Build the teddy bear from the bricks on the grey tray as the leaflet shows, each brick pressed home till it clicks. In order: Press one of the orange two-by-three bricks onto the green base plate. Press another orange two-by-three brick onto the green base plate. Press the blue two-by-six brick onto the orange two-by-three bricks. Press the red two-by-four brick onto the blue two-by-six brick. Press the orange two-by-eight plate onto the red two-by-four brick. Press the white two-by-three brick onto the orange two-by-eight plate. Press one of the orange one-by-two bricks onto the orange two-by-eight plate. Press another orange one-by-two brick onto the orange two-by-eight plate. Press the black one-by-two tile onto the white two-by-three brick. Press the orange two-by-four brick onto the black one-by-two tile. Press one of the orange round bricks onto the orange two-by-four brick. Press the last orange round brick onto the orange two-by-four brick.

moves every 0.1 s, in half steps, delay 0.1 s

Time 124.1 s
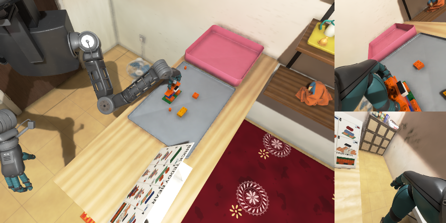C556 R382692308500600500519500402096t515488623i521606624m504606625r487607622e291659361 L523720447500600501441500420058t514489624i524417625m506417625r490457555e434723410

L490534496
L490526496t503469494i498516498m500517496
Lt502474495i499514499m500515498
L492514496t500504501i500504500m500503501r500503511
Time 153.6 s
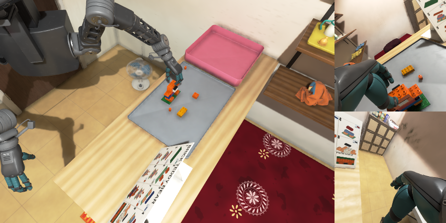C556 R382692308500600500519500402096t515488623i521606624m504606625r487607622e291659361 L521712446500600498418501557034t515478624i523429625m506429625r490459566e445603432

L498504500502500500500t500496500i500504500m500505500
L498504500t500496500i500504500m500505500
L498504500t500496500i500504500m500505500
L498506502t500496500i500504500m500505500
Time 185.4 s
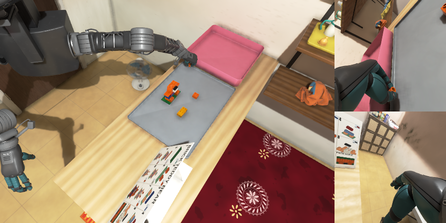C556 R382692308500600500519500402096t515488623i521606624m504606625r487607622e291659361 L553739506502592539400500506003t515466625i516440626m507456566r490459559e481640437

hold
L490500482500510500500m499500501r500500501
L481500464500518500500
L475500453500524500500e483498464
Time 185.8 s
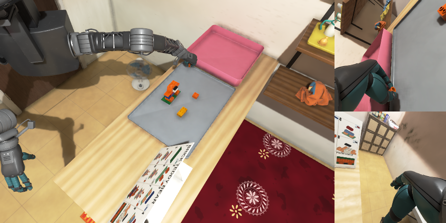C556 R382692308500600500519500402096t515488623i521606624m504606625r487607622e291659361 L552739504504592539400500510003t516466625i516440626m506456567r490459560e481640436

L473502451500524500500e483496468
L471510449500528500500e485502470
L471518449500530502500
L479528462500524502500
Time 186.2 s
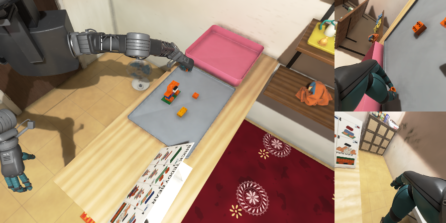C556 R382692308500600500519500402096t515488623i521606624m504606625r487607622e291659361 L547740494511592538404500528003t516466625i516440626m506456567r490459560e477640429

L490532480500514500500
L496526494
L500516500
hold
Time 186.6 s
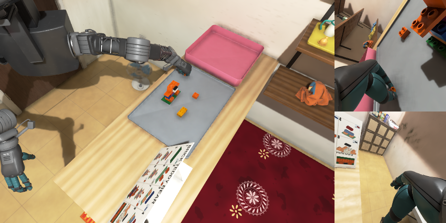C556 R382692308500600500519500402096t515488623i521606624m504606625r487607622e291659361 L545745490514592537407500536003t516466625i516440626m506456567r490459560e477643426

L500504500t501492498
Lt501490497i501507498r500500499
Lt501489497i501508498m500500499
Lt501488496i501509497m500500498r500499498
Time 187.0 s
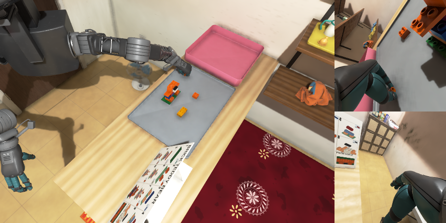C556 R382692308500600500519500402096t515488623i521606624m504606625r487607622e291659361 L545745490515592537407500536003t515466625i516441626m506456567r490459560e477644426

Lt501494499i501505499m500500499r500500499
Lt500501500i501500500m500500501r500500501
Lt500503500i500498500
Lt500504500i499495500
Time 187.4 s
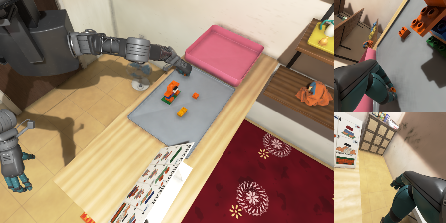C556 R382692308500600500519500402096t515488623i521606624m504606625r487607622e291659361 L545745490515592537407500536005t515468625i516441626m506456567r490458559e477644426

Lt500509499i499488499m500500502r500501502
Lt500512499i499485499m500501503r500501504
Lt500512499i499485499m500500505r500501504
Lt500509500i499490500m500500505r500500504
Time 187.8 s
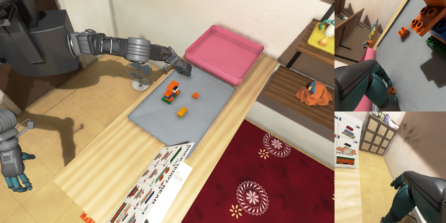C556 R382692308500600500519500402096t515488623i521606624m504606625r487607622e291659361 L545745490514592537407500536019t515477624i515430625m506457569r490459563e477644426

Lm500500502
Lt500498501i500501501m500500502r500500502
Lt501496501i501503501
Lt501495500i501504500
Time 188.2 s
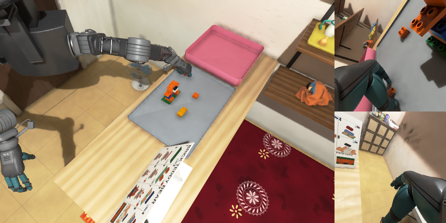C556 R382692308500600500519500402096t515488623i521606624m504606625r487607622e291659361 L545745490514592537407500536027t514482624i514424625m506457573r490459566e478644426

Lt501494499i501506499
L500500502498500502500t502482496i502519496m500500498r500500498
L502486504488500504500t503472492i504528492m500500497r500500497
L506472510476500509500t503473491i504526491m500500497
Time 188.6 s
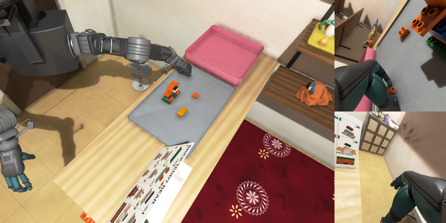C556 R381692308500600500519500402096t515488623i521606624m504606625r487607622e291659361 L545745490513592536407500536008t516470623i516436623m506457573r490460565e478644426

L510470520456500515500t499513503i498488503m500500502r500500502
L511482526443500521500t498522505i496479505m500500502
L505494522456500517500t498519505i497482505m500500503r500500502
L500498510480500508500t500507501i499495501
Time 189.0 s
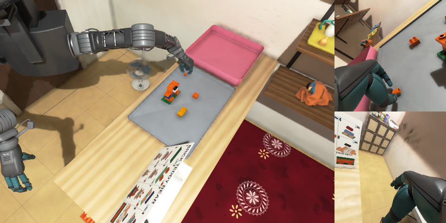C556 R382692308500600500519500402096t515488623i521606624m504606625r487607622e291659361 L546741493503600506407500536017t515475624i515431625m506457573r490460566e482638441

L500500496
hold
Lt500499500
hold
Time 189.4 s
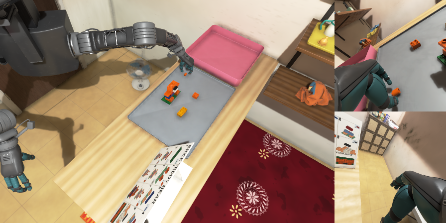C556 R381692308500600500519500402096t515488623i521606624m504606625r487607622e291659361 L546741493501600502407500536020t515478624i515429626m506457574r490460566e484638445

hold
hold
L502502502482500506500
L502506506466502515500
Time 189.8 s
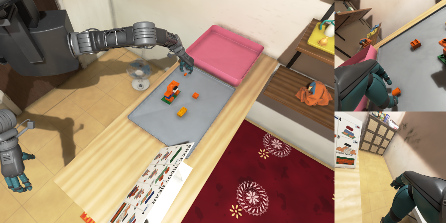C556 R381692308500600500519500402096t515488623i521606624m504606625r487607622e291659361 L546741493501600502407500536019t515477624i515429626m506457574r490460566e484638445

L502508512456502519500
L502508510456502519500
L502508506454502517500
L502510506454502517500
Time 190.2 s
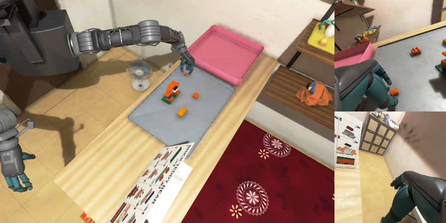C556 R382692308500600500519500402096t515488623i521606624m504606625r487607622e291659361 L546742493488596473407499537019t515477624i515429626m506457574r490460566e488644457

L502510506454502517500
L502510508458502517500
L500514504472500511500
L500516500
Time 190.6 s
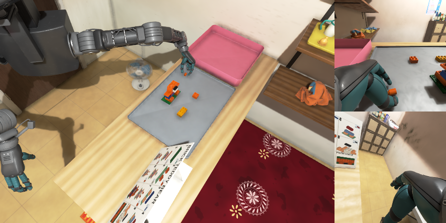C556 R382692308500600500519500402096t515488623i521606624m504606625r487607622e291659361 L546743493477582447408500539019t515477624i515429626m506457574r490460566e491655471

L502512496498500500500
L502508498
hold
hold
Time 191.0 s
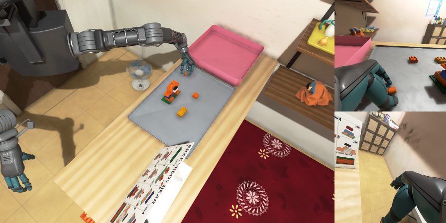C556 R382692308500600500519500402096t515488623i521606624m504606625r487607622e291659361 L546745493476580445408500539020t516477624i515429626m506457574r490460566e492658474

Lt499500500
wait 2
Lt499495500i500505500
hold
Li499506500
Lt499494500i500506500
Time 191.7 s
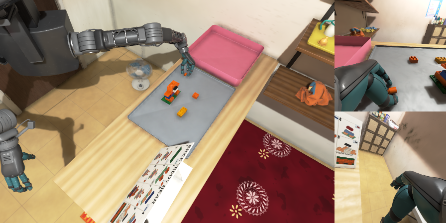C556 R382692308500600500519500402096t515488623i521606624m504606625r487607622e291659361 L546745493476580445408500539015t516475625i516432626m506457574r490460566e491658474

Li500507500
Lt499495500i500508500
Lt499494499i500508499
Lt499494499
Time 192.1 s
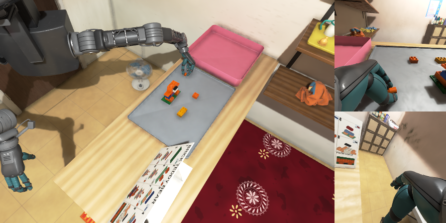C556 R382692308500600500519500402096t515488623i521606624m504606625r487607622e291659361 L546745493477580445408500539008t515469625i515437627m506457574r490460566e492658474

Lt500495500i501506499
Lt500497499i501506499
Lt500493498i502510497m500500497r500500498
L498504500t500490496i502513495r500500497
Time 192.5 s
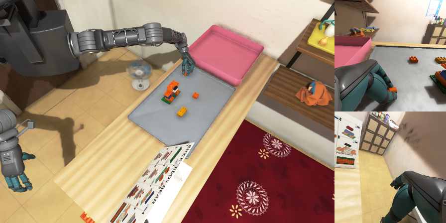C556 R382692308500600500519500402096t515488623i521606624m504606625r487607622e291659361 L546745493477580445408500539004t516467625i516441626m506457574r490460566e492658474

Li502511496m500500497r500500497
Lt500489497i501512497m500500497r500500497
Lm500500497r500500497
hold
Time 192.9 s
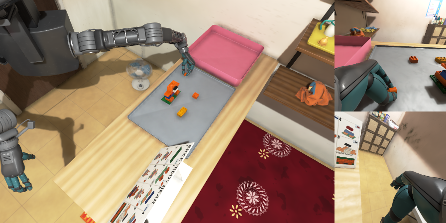C556 R382692308500600500519500402096t515488623i521606624m504606625r487607622e291659361 L546745493477580445408500539003t516468624i516442626m506456570r490460562e492658474

Li502511496m500500497r500500497
L496502500502500500500
L496490498510500496500
L496476496522500491500m500500497r500499498
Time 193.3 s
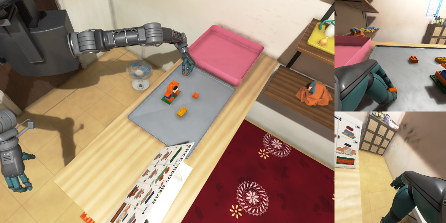C556 R382692308500600500519500402096t515488623i521606624m504606625r487607622e291659361 L546745493477581446408500539003t515467625i516442626m506456567r490460559e491658474

L496472490540500481500t501490497i502509497r500499498
L496478486557502475500t501489497i501510497m500500497
L492486484567502470500t501488496i501511496m500499498r500499499
L490492484569502470500
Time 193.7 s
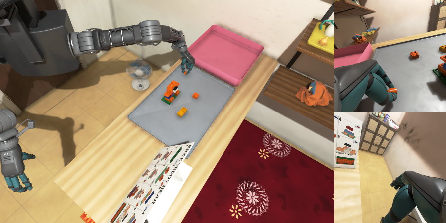C556 R382692308500600500519500402096t515488623i521606624m504606625r487607622e291659361 L546741493489596473408501539004t515468625i516442626m506456564r490459557e489647461

L490496484569502470500r500499499e458450399
L490498484567502470500e455468397
L490498482567502470500
L488504484569502472500
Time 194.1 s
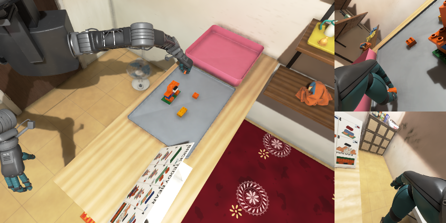C556 R382692308500600500519500402096t515488623i521606624m504606625r487607622e291659361 L545740491510598519409502540004t515467624i516442626m506455563r490457556e481636441

L488508482569502472500
L490514486565500472500
L492518488559500475500
L494524494551500477500
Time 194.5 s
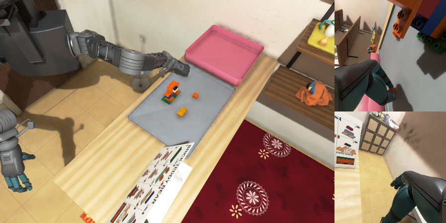C556 R382692308500600500519500402096t515488623i521606624m504606625r487607622e291659361 L543741490527575560409500541004t515467624i516442626m506455563r490457556e471650414

L496518496532502485500t502489497e449608449
L498510500514502494500e478542481
Le496504496
Lt501492498i501508498
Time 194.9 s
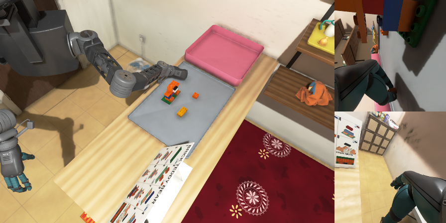C556 R381692308500600500519500402096t515488623i521606624m504606625r487607622e291659361 L543743490533560573409499542004t515468624i516442626m506455563r490457556e460671401

Lt501494499i501505499m500500501r500500501
Lm500500503r500501502
Li501506498m500501503r500501503
Lm500501503
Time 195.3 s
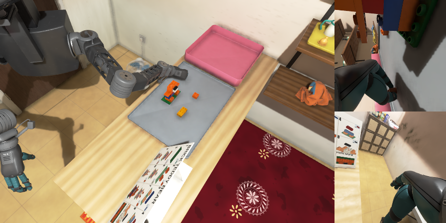C556 R381692308500600500519500402096t515488623i521606624m504606625r487607622e291659361 L543743490533559573409500542005t516468625i516441626m507455565r490458557e460672401

L502498500
hold
hold
hold
L500504502488500498500e510496508
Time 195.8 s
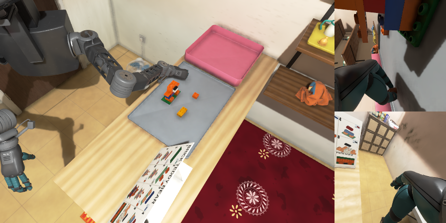C556 R381692308500600500519500402096t515488623i521606624m504606625r487607622e291659361 L543743490534560573409500542004t516468625i516442626m507456567r490458559e460671401

L500508504478500499500e516496512
L500508504e512504510
L500508502492500500500e500516500
L500506500e492524494
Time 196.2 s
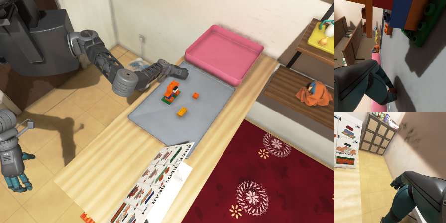C556 R382692308500600500519500402096t515488623i521606624m504606625r487607622e291659361 L543744490534566567409504542004t515468625i516442626m507456567r490458559e462671403

L500506500t502493498m500500501r500500501e492522494
Lt502492498i501507498
L500504500t502491497i501508497m500499499r500500499
Lt502490497i501509497m500499498
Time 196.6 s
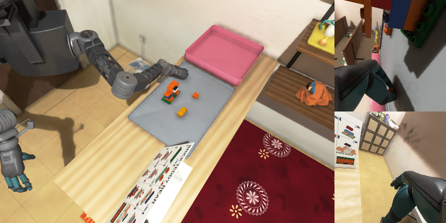C556 R382692308500600500519500402096t515488623i521606624m504606625r487607622e291659361 L543745490534567566409505542004t515467625i516442626m507456567r490458559e461675402

Lt503489497i502510497m500500497r500499498
Lt503488497i502511497m500500497r500499498
Lt501494499i501506499m500500499r500500499
Lt499500500i499500500m500500502r500501501
Lt500502500i500498500m500500502
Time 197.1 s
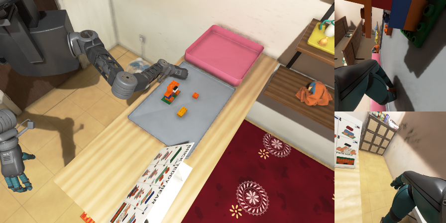C556 R382692308500600500519500402096t515488623i521606624m504606625r487607622e291659361 L543745490534567566409505542004t515468625i516442626m507456564r490458557e461675402

Lt500504499i499496499
Lt501510500i500488499m500500502r500500502
Lt500513500i499487499m500502504r500501505
Lt501512500i500491500m500501504r500501505
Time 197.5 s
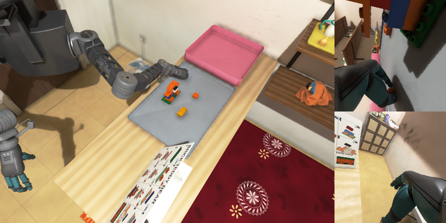C556 R382692308500600500519500402096t515488623i521606624m504606625r487607622e291659361 L543745490534567566409505542014t514474624i515434625m507456567r490459559e461675402

Lt501509500i500498500m500501504r500501505
Lm499499504
Lr500500502
Lt502502500
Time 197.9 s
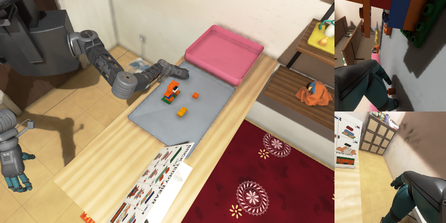C556 R382692308500600500519500402096t515488623i521606624m504606625r487607622e291659361 L543745490534567566409505542026t514483624i515429625m506457573r490460565e461675402

Lt502500500m500500501
hold
Lt502499500
Lt502498500
hold
L500498500t502497501
L500496500t502497501e494510496
L502486500494500502500t502496501e502496502
L502476502482500508500e524456517
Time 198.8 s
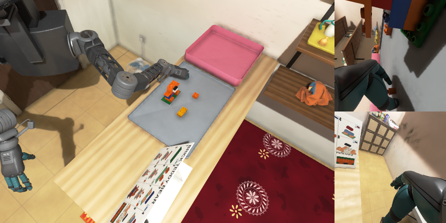C556 R382692308500600500519500402096t515488623i521606624m504606625r487607622e291659361 L543745490534567566409505542023t516481625i515429625m506457574r490460566e461675402

L504468506466502517500t499498500e551402543
L506470510453502527500e570376576
L506474514443502531500t499499499e574380602
L504482514439502533500e567410608
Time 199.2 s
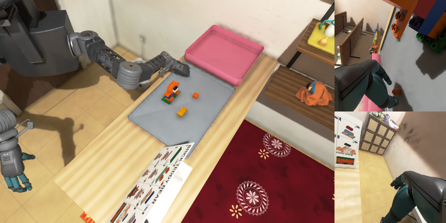C556 R381692308500600500519500402096t515488623i521606624m504606625r487607622e291659361 L544740490527582551409503542021t516478625i515429625m506457574r490460566e469660410

L502484514439504533500
L504482514439504533500
L502484512453502527500
L500492508474500515500
